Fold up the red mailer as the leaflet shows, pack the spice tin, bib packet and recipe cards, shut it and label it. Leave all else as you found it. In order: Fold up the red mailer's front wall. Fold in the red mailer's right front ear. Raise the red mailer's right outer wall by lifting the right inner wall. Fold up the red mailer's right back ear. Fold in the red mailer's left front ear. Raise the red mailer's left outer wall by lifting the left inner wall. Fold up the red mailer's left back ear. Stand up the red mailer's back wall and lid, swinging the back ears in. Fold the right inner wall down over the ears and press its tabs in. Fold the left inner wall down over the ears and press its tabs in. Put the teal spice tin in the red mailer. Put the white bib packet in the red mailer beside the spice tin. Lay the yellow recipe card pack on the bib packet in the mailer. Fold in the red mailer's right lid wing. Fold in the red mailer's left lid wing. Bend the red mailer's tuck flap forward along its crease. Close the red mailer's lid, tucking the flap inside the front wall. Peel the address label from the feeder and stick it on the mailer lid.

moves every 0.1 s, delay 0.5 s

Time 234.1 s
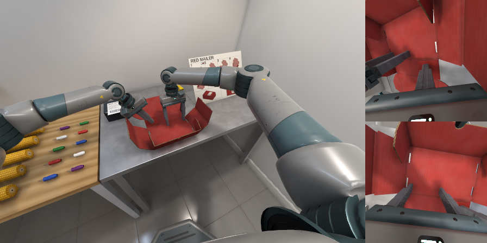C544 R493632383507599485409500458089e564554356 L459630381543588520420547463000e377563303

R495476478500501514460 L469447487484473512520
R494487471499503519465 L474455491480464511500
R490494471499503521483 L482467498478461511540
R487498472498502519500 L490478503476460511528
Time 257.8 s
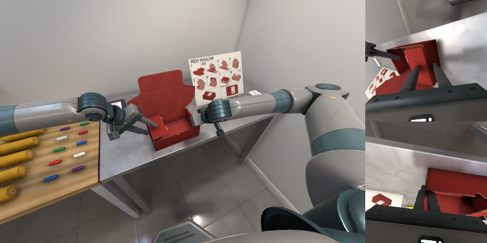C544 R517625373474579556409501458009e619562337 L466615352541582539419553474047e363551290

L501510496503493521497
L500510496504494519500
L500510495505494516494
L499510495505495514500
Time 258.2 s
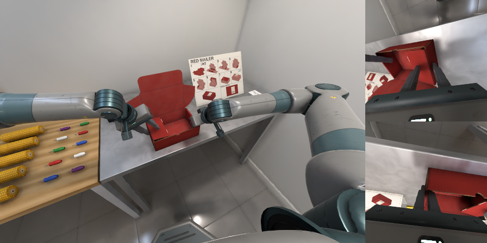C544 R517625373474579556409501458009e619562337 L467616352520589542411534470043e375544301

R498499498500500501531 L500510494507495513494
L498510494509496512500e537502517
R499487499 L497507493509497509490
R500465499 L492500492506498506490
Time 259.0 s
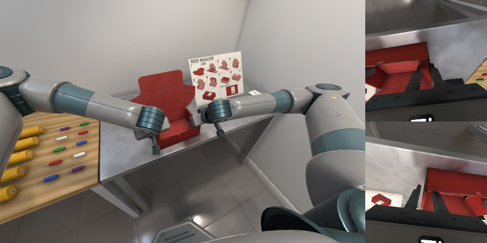C544 R517625373474579556410500457040e619562337 L466622350477581554409502459023e402540317

R447485482480500490485 L500509499
R438496479477500489500 L499508499499500500490
R435502479478500490493
R435505482480500492500 L500506500499500499497
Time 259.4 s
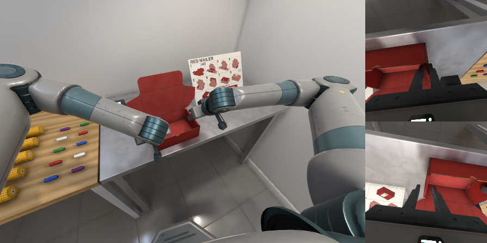C544 R516607373474579555409500458038e616550339 L464621348474578556409500458018e402539316

R435508484483500495500
R435511487486499498500e429506511
R435513488489499499500e434510507 L500504499499500500497
R434514489490499500500e435511503 L500504499499500500497
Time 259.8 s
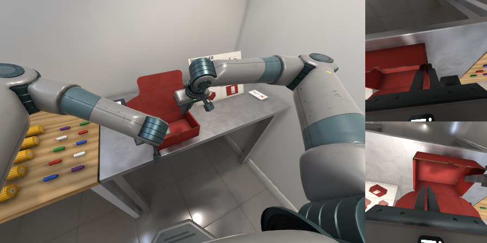C544 R498601368484592536409500458000e590541351 L464622348474578557409500458012e403540317

R446516491492500500500e446513500 L500504499499500500497
R467519495495500501500
R488519498
R500517500
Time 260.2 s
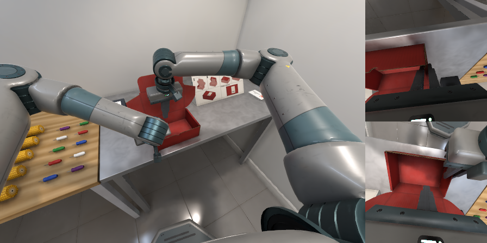C544 R476604362490598516409497458000e565542355 L464622348474578556409501458013e403540317

R502511500 L501503499500500500494
R502507500
hold
hold
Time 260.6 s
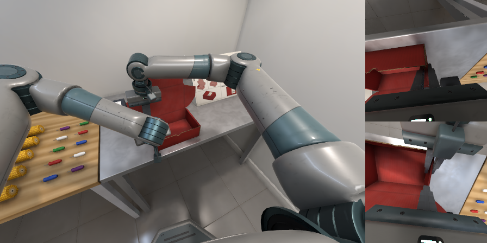C544 R459610360490599506410494458000e551546355 L465622348474579556409501458012e403540317

hold
L501502500499500500496
hold
hold
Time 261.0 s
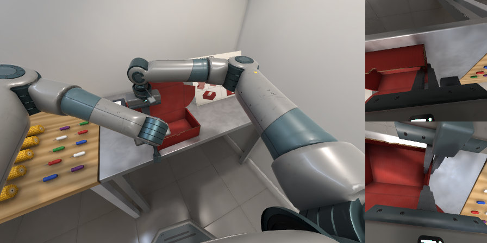C544 R459612360489599507410493458000e551547356 L464622348474578557409501458009e403540317

hold
R501512500
R501518500
R502523500 L500503499
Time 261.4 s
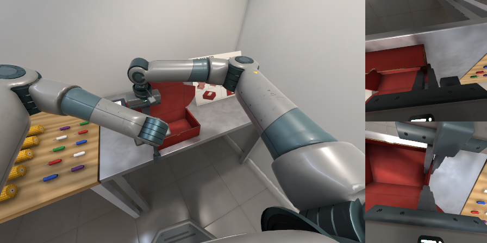C544 R459612360489599507410493458000e551547356 L464622348474578556409500458008e403540317

R502527500 L498504499500500499510
R503528500 L498504498500500499505
hold
R502525500
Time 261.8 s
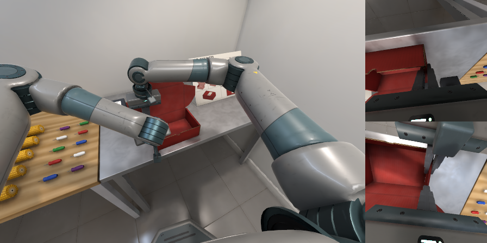C544 R459612361489599507410493458000e551548356 L464622348474578556409500458008e403540317

hold
hold
hold
hold
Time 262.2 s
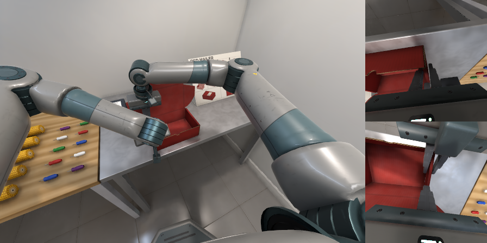C544 R459613361488599507410492458000e551549357 L463623348474578556409500458013e401541318

L498500502
L497500502
hold
hold
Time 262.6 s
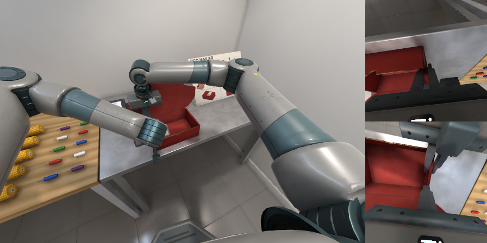C544 R459613361488599506410491458000e551549357 L463623348474579556409501458013e401541318

hold
L499500502500500500506
L500500502
L501500502
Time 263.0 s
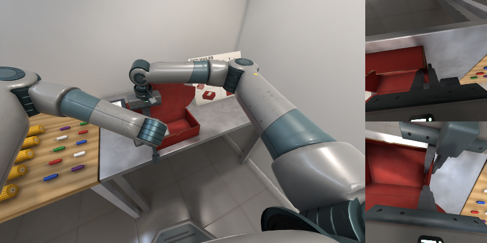C544 R459613361488599506410491458000e551549357 L463623349474579556409501458014e401541318

hold
hold
hold
hold
hold
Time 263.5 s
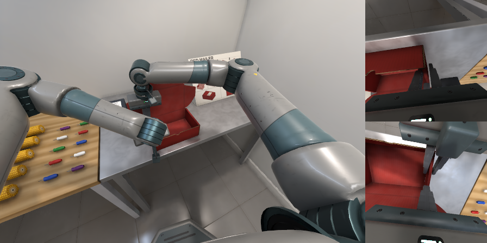C544 R459613361488599506410491458000e551549357 L463623349474578556409501458020e401541318

R503504500
R506486501501500498510 L499501501500500500520
R521476504502500497500
R539469507503500497519e531478499 L500494498
R554473508502500497500e542482499 L502474496
R559480510502500497511e549486497 L501454497
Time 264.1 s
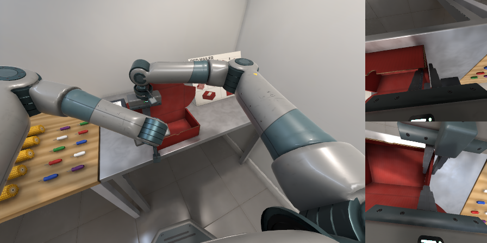C544 R459613361488599506410492458000e551549356 L463623349474578556409501458020e401541318

R560485512501500496500 L500442499
R560489511501501496509 L497444498498500499509
R559491510 L493457494490500496500
R559492508501500499509 L489472489481500492511
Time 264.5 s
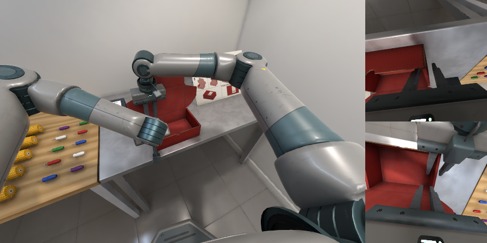C544 R470605362492599508409496458022e561542355 L464621348474579556409501458040e402539316

R560494507 L486484484474500488500
R560495507500500499509 L485490482472500486500
R560496507e553501482 L489495486479500489500
R556496507
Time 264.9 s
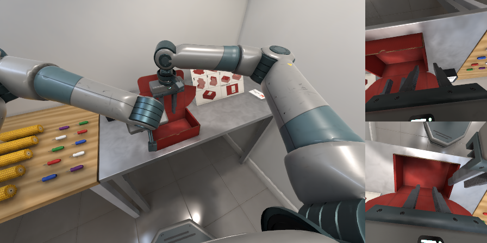C544 R490600367495599509409499458042e578539353 L462602347475581554409500458049e398525311

R540497504 L499500497
R521498501
R506499500 L499500499500500500500
L498500499
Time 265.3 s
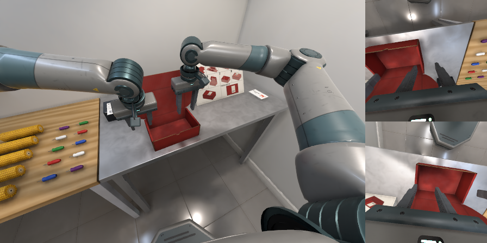C544 R511598369495599510409500458060e598541347 L458598342488596527409500458060e384525303

hold
hold
hold
R500499498 L501499498
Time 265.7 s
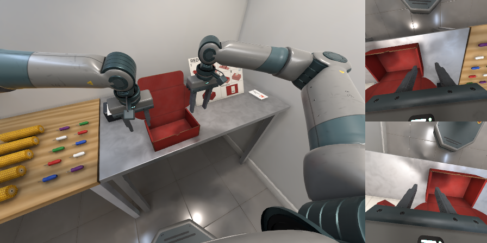C544 R521598371495599510409500458060e606541344 L457598342489597524409501458060e383526303

L501499497
R499499498
hold
hold
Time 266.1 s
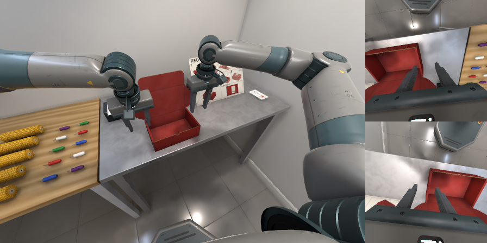C544 R522598371496599509409500458060e606541344 L457598342490597524409501458060e383526303

hold
R500498499
R500496499 L499497499
R500491499e499493501 L499492499e500492500
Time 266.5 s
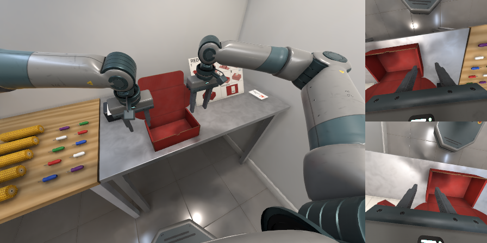C544 R521598371496599509409500458060e606541344 L458598341490597524409501458060e383526303

R499486499e499487501 L499486499e500486500
R499480498e499480501 L500480498e501480501
R499475498e499477501 L500475498e501477501
R500470498e499473501 L500470498e501474500
R500467499e498472501 L500467499e500472500
R500468499e498472501 L499468499e500473500
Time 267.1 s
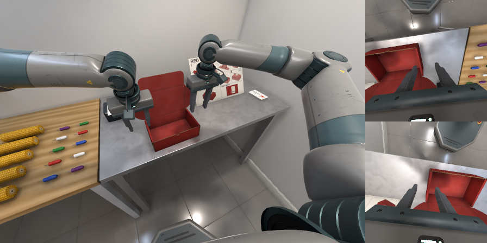C545 R522598371496599509409500458060e606541344 L458598341490597524409501458060e383526302

R499468499e498472501 L499469499e500472500
R499470499e498473501 L499471499e500473500
R499471499e498474501 L500472498e501474501
R500472499e499474501 L500472498e500475501
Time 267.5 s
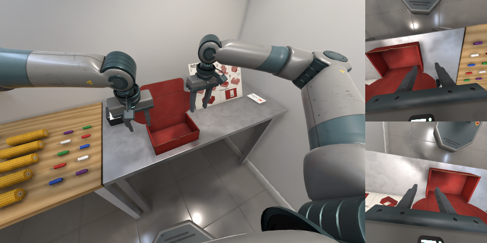C544 R522597371496599509409500458060e606540344 L458597341490597524409501458060e383525302

R500472498e499473501 L500471498e500474501
R500471498e499473501 L499471499e500474501
R499471498e499473501 L499471499e500474501
R499471499e498473501 L499471499e500474501
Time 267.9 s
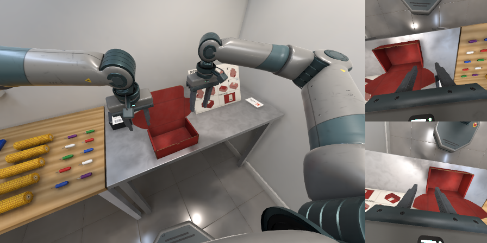C544 R521596371496599510409500458060e606540344 L458596341490597524409501458060e383525302

R499471499e498473501 L500472499e501473501
R499472499e498473501 L500472498e501474501
R500472498e499473501 L500472498e501474501
R500471498e499473501 L500471498e500474501
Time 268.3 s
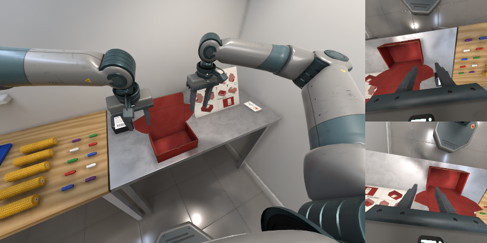C544 R522596371496599510409500458060e606540344 L458597341490597524409501458060e383525302

R500470498e499473501 L499471499e500474501
R499470499e498472501 L499470499e500473500
R499472499e498474501 L499472499e500474500
R499474499e498475501 L500474498e500476501
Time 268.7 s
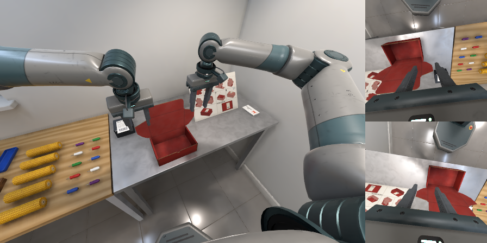C544 R521597371496599509409500458060e606540343 L458597341490597524409501458060e383525302

R500473498e499475501 L500474498e500476501
R500474498e499475501 L500475498e500476501
R500477498e499477501 L499477499e500478502
R499482498e499481501 L499482498e500483502
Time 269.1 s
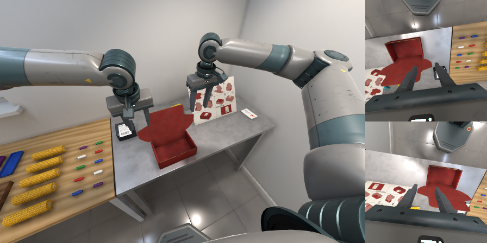C544 R521596371496599510409500458060e606540343 L458596341490597524409501458060e383525302

R499488499 L499488499e500489501
hold
hold
hold
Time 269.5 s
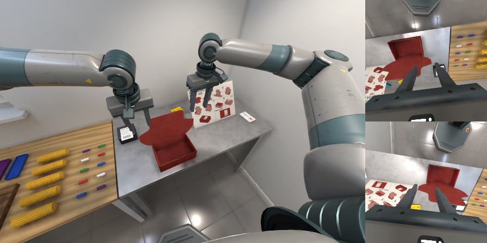C544 R522597370496599510409500458060e606540343 L458597341490597524409501458060e383525302

L500498498
hold
hold
B500499501
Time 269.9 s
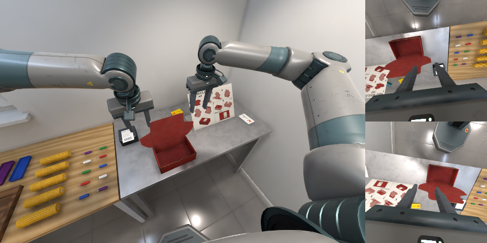C544 R521598371496599509409500458060e606541344 L458598341490597524409501458060e383526302

B502494505
B506485512
B511475520
B515466527
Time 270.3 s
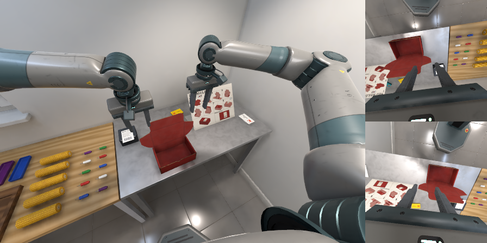C544 R521598371496599509409500458060e606541343 L458598341490597524409501458060e383526302

B519458534
B522451539
B524446544
B526442548
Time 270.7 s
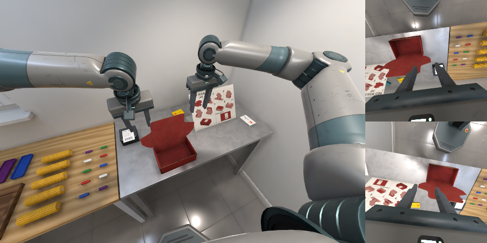C544 R522598371496599510409501458060e607541345 L458598342490597524409501458060e385526304

B528439551
B529438552
B529438552
B529439550
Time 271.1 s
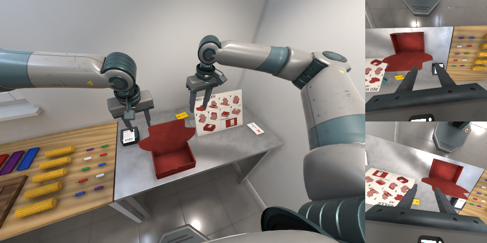C544 R521598371496599509409500458060e606541344 L458598341490597524409501458060e383526303

B527441548
B525445545
B522451541
B519458535
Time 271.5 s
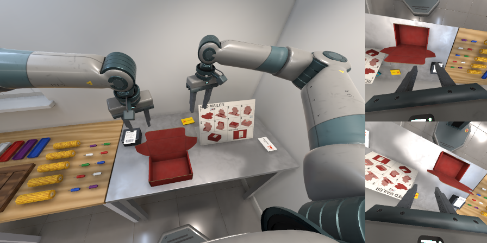C544 R521598371496599510409500458060e606541344 L458598341490597524409501458060e383526303

B515466528
B511474521
B507483514
hold
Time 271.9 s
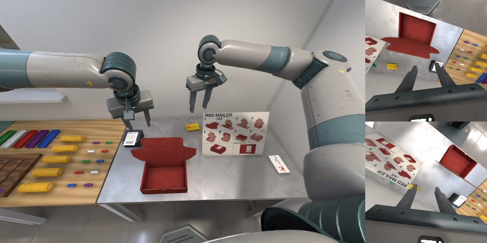C545 R521598370496599509409500458060e605541343 L457598341489597524409500458060e382526302

hold
hold
hold
hold
